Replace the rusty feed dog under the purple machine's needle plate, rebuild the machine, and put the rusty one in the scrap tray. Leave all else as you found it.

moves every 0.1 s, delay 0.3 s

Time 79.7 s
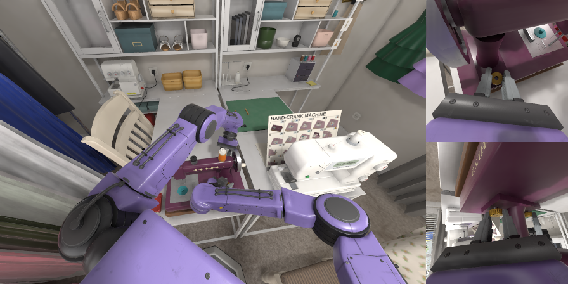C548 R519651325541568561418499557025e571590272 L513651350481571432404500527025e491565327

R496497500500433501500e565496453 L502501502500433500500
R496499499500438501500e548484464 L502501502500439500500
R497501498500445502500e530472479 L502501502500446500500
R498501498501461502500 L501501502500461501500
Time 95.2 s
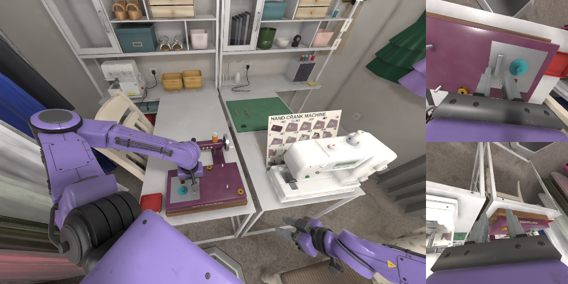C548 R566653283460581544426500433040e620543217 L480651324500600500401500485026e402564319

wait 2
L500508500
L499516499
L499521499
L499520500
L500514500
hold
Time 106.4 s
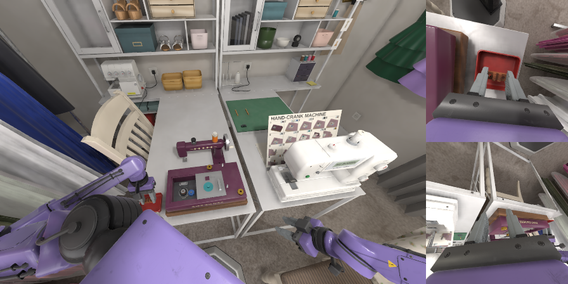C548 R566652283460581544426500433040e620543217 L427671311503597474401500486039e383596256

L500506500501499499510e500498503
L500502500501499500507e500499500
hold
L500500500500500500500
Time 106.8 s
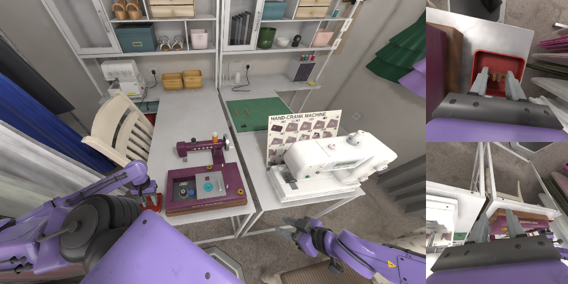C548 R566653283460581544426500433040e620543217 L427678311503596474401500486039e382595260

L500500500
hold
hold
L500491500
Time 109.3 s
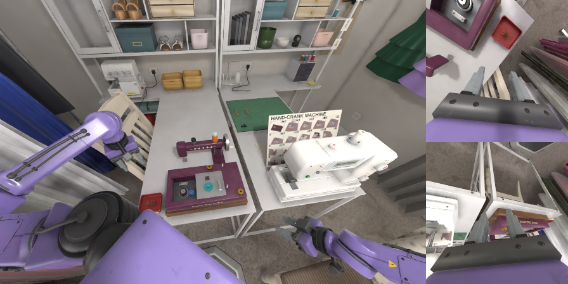C548 R566652283461581544426500433040e620542217 L421625332500600500416500445053e379578259

R501500499 L502499501 B499500442
B499500432
R501500499 B499500428
L501500500 B499500429
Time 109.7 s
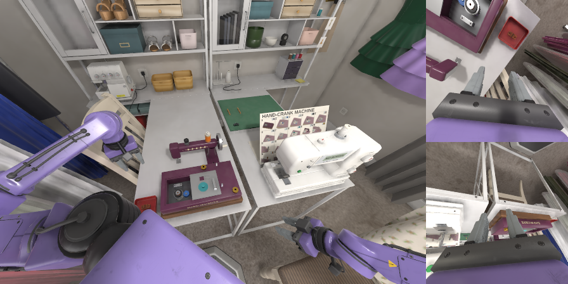C548 R566652283461581544426500433040e620542219 L421625332500600500416500446053e379578257

B499500436
B499500448
B499500464
L499500499 B500500483
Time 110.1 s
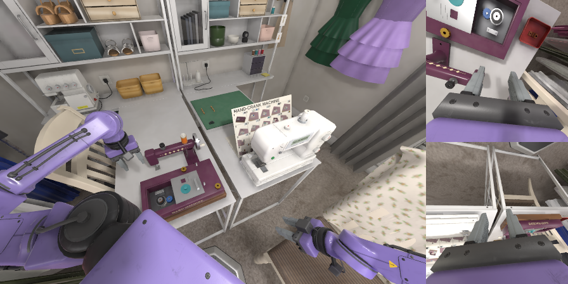C548 R566652283460581544426500433040e620542220 L421625332500600500416500446053e378578257

L498500499 B500500495
R499500501 B500500500
R499500501 B500500498
B500500495
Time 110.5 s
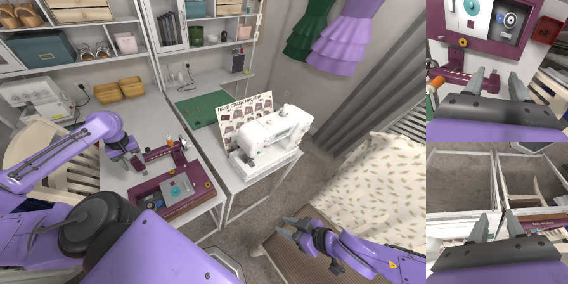C548 R566652283460581544426500433040e619542217 L421625332500600500416500446053e379578260

B500500493
L500500500 B500500491
B500500490
B500500488
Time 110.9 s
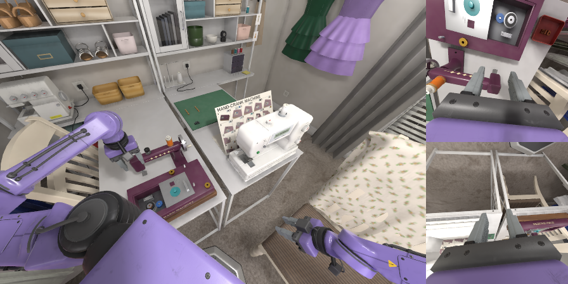C548 R566652283461581544426500433040e620542217 L421625332500600500416500446053e379578259

B500500487
B500500486
B500500485
B500500484
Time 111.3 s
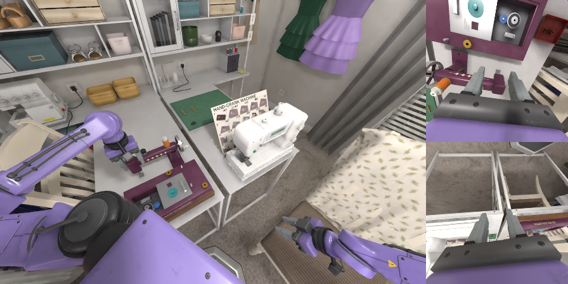C548 R566652283461581544426500433040e620542218 L421625332500600500416500446053e379578259

B499500483
B499500482
B500500481
B500500481
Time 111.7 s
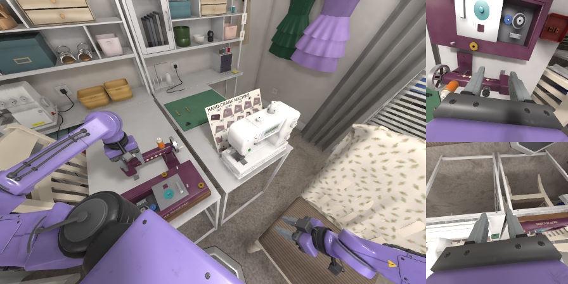C548 R566652283460581544426500433040e620542218 L421625332500600500416500446053e379578259

B500500481
B500500481
B500500481
B499500481
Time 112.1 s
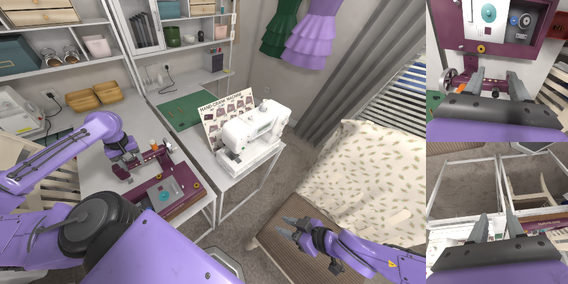C548 R566652283460581544426500433040e620542218 L421625332500600500416500446053e379578259

B499500481
B500500481
B500500482
B500500483
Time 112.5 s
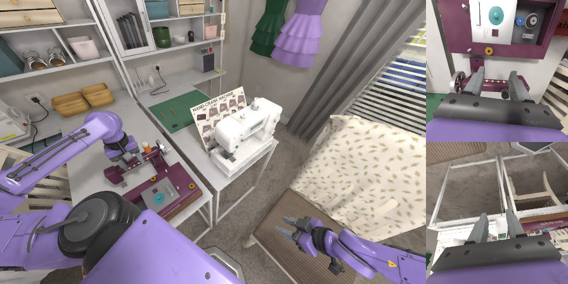C548 R566652283460581544426500433040e620542218 L421625332500600500416500446053e379578258

B500500484
B500500485
B500500486
B500500487
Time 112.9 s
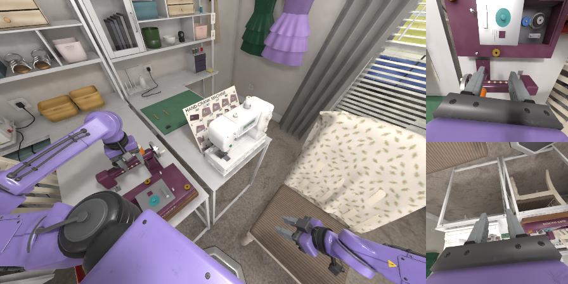C548 R566652283460581544426500433040e620542218 L421625332500600500416500446053e379578258

B500500488
B499500490
B499500491
B500500493
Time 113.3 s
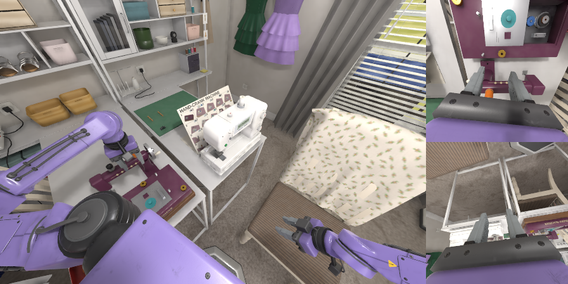C548 R566652283460581544426500433040e620542218 L421625332500600500416500446053e379578259

B500500494
B500500496
hold
hold
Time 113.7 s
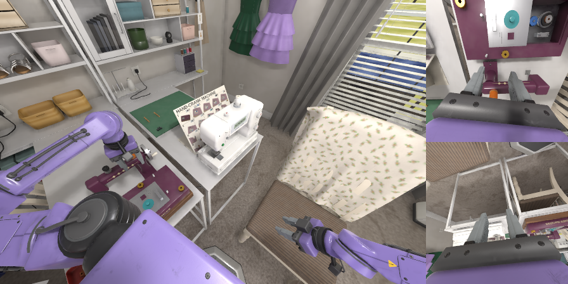C548 R566652283461581544426500433040e620542217 L421625332500600500416500446053e379578259

hold
hold
hold
hold
hold
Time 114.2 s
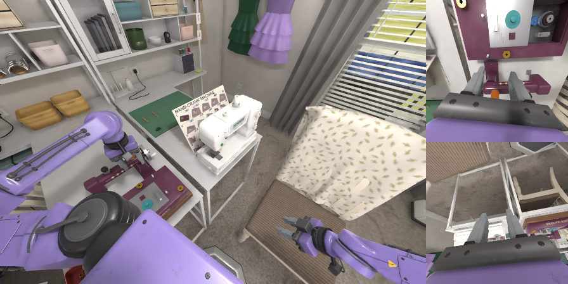C548 R566652283460581544426500433040e620542217 L421625332500600500416500446053e379578259

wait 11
B497500500
B486500500
B471500500
B459500500
B459500500
B469500500
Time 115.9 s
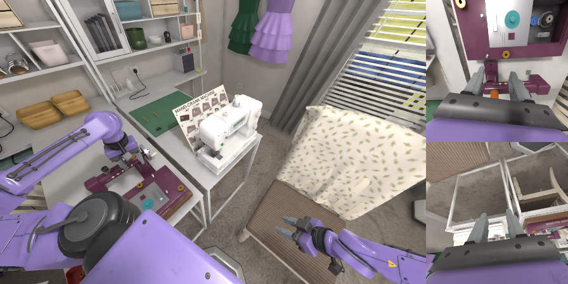C548 R565652282460581543426500433040e619542216 L420625332500600500416500446053e379578258

B486500497
B497500486
B502500468
R502501501 L502500502 B501500451
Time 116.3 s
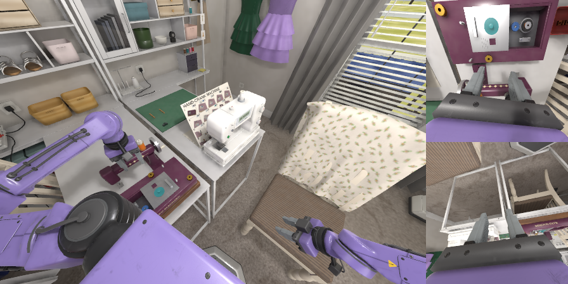C548 R566652284461581544426501433040e621543219 L421625333501600501416501446053e381578262

L500498497 B500500441
L500498497 B500500442
R500500499 B500500453
B500500472
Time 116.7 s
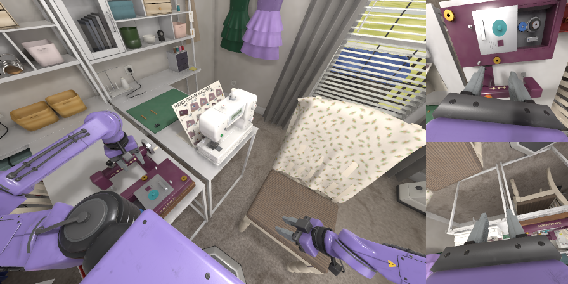C548 R566652282460581543426500433040e619542216 L421625332500600500416500446053e379578258

B504500490
R498499500 L498500499 B515500500
L498500499 B530500502
B544500501
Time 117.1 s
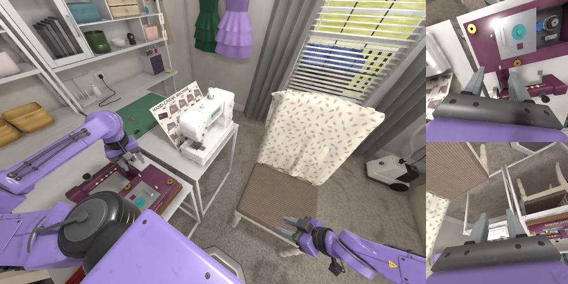C548 R566652283460581544426500433040e619542217 L421625332500600500416500446053e379578259

B555500501
B561500501
B562500500
B558500500
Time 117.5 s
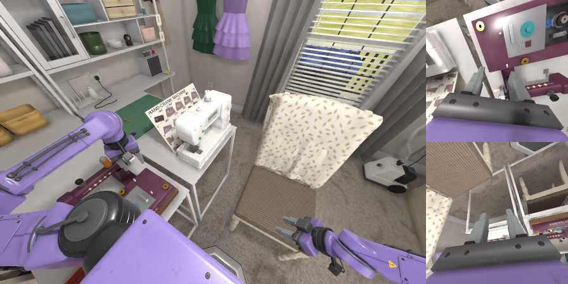C548 R566652284461581544426501433040e621543218 L421625333501600501416501446053e380578261

B548500500
B534500500
B518500500
hold
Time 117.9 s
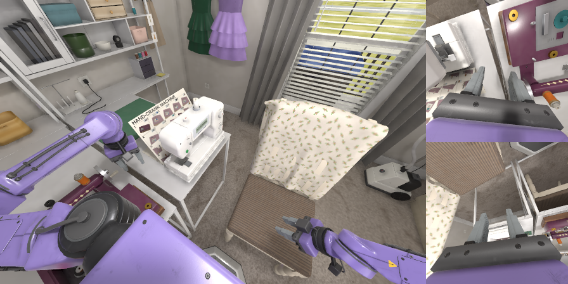C548 R566652283460581543426500433040e619542216 L420625332500600500416500446053e379578259

hold
hold
hold
hold
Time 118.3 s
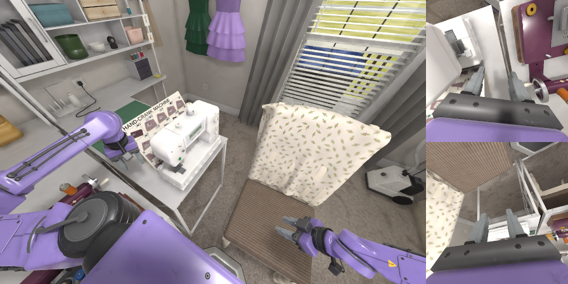C548 R565652283460581543426500433040e619542216 L420625332500600500416500446053e379578258

L492501506501499501500
L480503510502498502500
L462505520503496503500
L448508529504494504500e500511501
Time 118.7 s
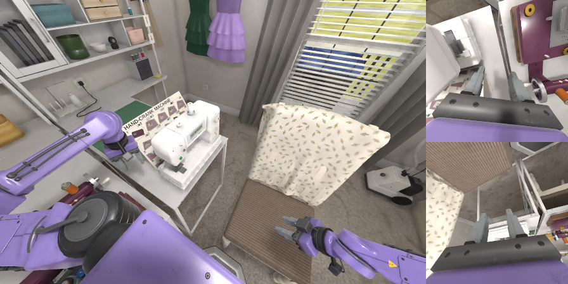C548 R566652283460581544426500433040e619542217 L420625332500600500416500446053e379578259

L438509536505493505500e500512505
L433510539506492506500e500515508
L431510538506492506500e500512512
L431510538506492506500e500512515
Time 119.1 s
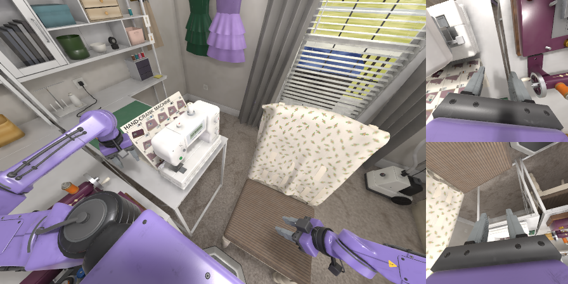C548 R566652283461581544426500433040e620542217 L411627338498600503418500443053e379579260

L431509538507492506500e501513520
L431510539507492506500
L431509539507492507500
L431510539507492507500
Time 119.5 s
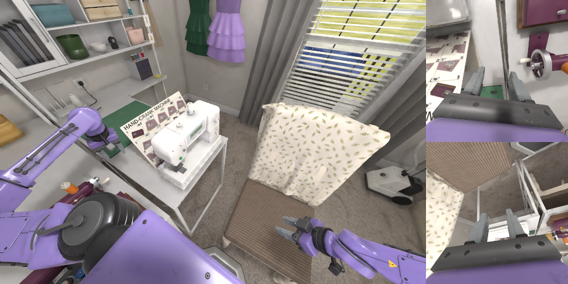C548 R566652283461581544426500433040e620542217 L389630350492599508424499435053e379583263

L431509538507493507500
L431509539507493507500e505501537
L432508540507492507500e508500542
L435508544507491507500
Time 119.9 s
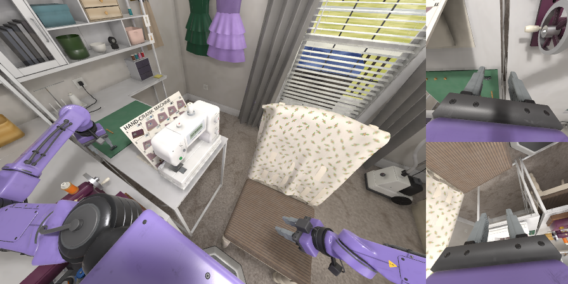C548 R566652283460581544426500433040e620542217 L367633363485598513430499429053e380586272

L448505551507491508500
L465501558507490509500
L487494559507491510500
L504490553506492509500
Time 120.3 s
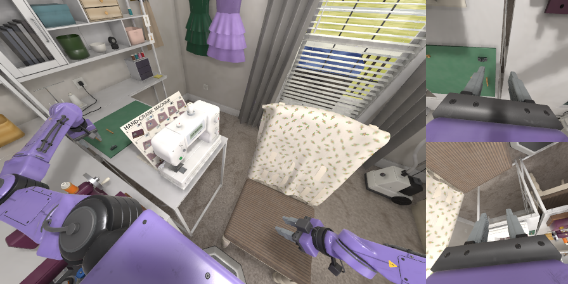C548 R566652283461581544426500433040e620542217 L345637376477596518437500423053e382586286

L512490539505495507500
L512493526
L507497514502498502500
hold
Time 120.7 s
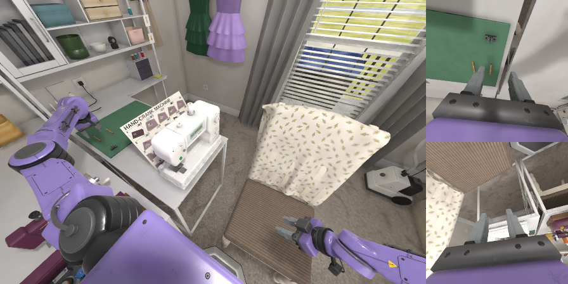C548 R566652283461581544426500433040e620543217 L337637394467592521445499417053e391578306

hold
hold
L500499500
hold
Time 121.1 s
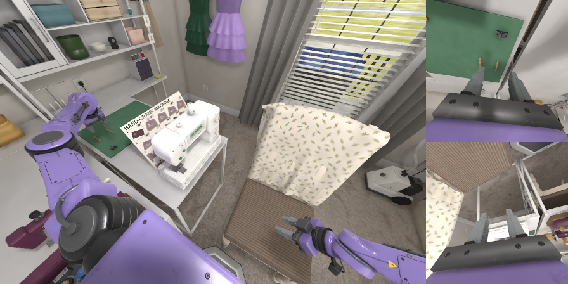C548 R566652283461581544426500433040e620543217 L340635401463590523448500415053e395576312

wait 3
R500502500 L500501500
R500506500e500506500 L500506500e499507499
R500514500e499514500 L500514500e499515499
R500523500e499522500 L500523500e499524499
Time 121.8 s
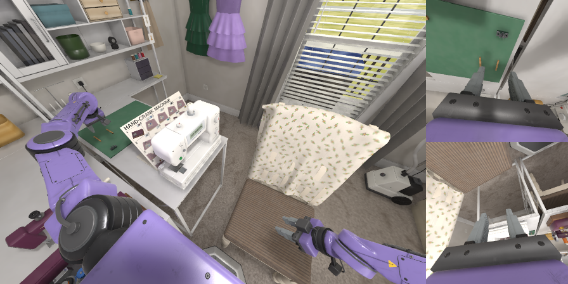C548 R566652283461581544426500433040e620542217 L340635401463590523448500415053e395576312

R500530500e502531500 L500531500e500528500
R500533500e504536499 L500533500e500529501
R501533500e504536499 L500533500e501528501
R501531500e502532500 L501529500e500528500
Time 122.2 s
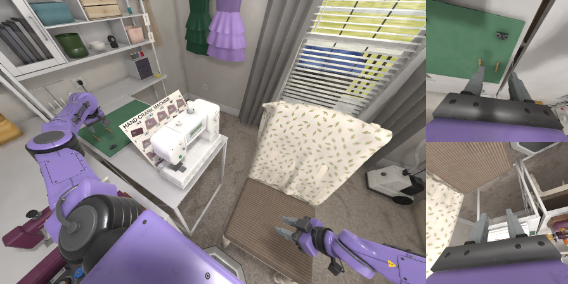C548 R566652283461581544426500433040e620543217 L340635401463590523448500415053e395576312

R500528500e500528500 L500527500e500528500
R500528500e500528500 L500528500e499528499
R500526500e499526500 L499527500e500528500
R500528500e500528500 L500528500e500528500
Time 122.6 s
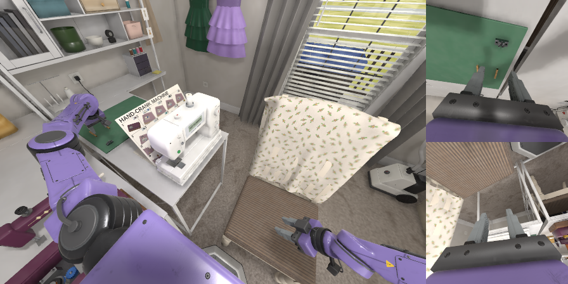C548 R566654283460581543426500433040e621545217 L340637401463590523448500415053e395577313

R500527500e499527500 L500527500e500528499
R500527499e499526500 L501527500e499528499
R500523500e497521500 L500523500e499527498
R500516500e496514500 L500516500e499522498
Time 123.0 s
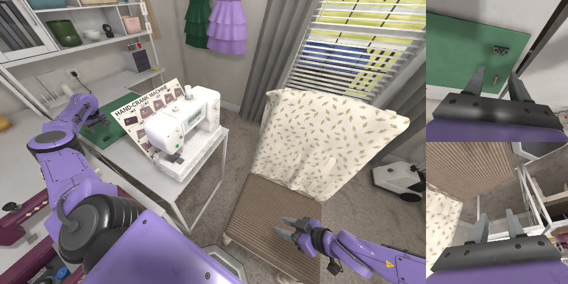C548 R566654283461581544426500433040e621545217 L340636401463590523448500415053e395577313

Re497507500 L500508500
hold
hold
R500501499
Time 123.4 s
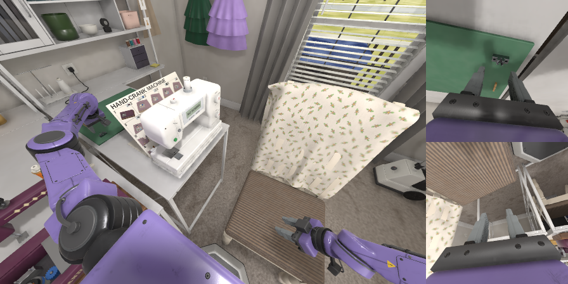C548 R566653283460581544426500433040e620543217 L340635401463590523448500415053e395576312

hold
hold
L499509498
L498518496
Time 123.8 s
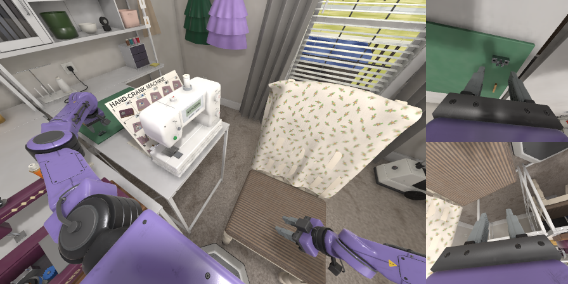C548 R566652283461581544426500433040e620542217 L340635401463590523448500415053e395576312

L498525496
L498524497
L499516499
hold
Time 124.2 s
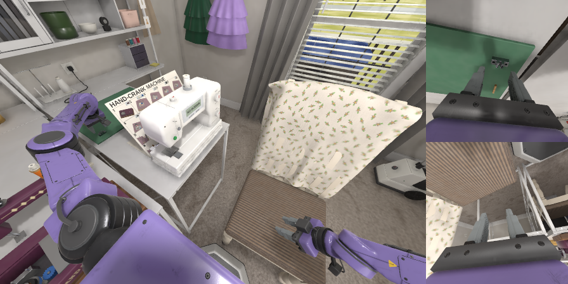C548 R566652283460581544426500433040e620543217 L340637400463590523448500415053e395577312

hold
hold
hold
L500500500501500500460
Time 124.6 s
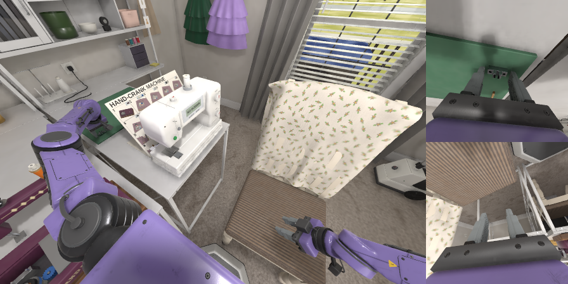C548 R566652283461581544426500433040e620543217 L339643400463590523448500415053e396578313

L500500500501500500460
L500500500500500500460
L500500500500500500490
L500500500500500500490
L500500500500500500490
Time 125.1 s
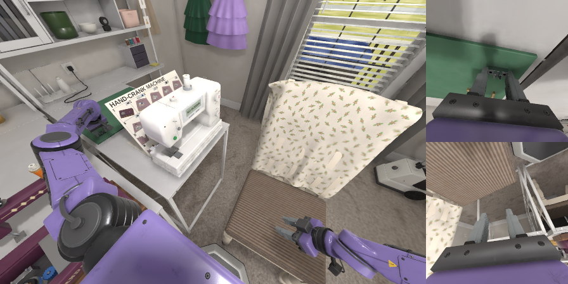C548 R566652283460581544426500433040e620543217 L339643400463590523448500415039e395578313

hold
hold
hold
hold
